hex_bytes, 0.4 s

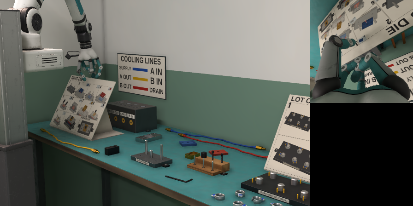R -332 257 2210, 10 99 9, 76 -14 64, 47, tips 0 -37 147, -21 7 87, 17 23 146, -17 23 146, 14 5 112. Base. Camera 531, 0 18 98, 100 1 0

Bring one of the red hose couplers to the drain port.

7FF7C78A7800800800B33800800800800800800800800800800800800800800800800800800
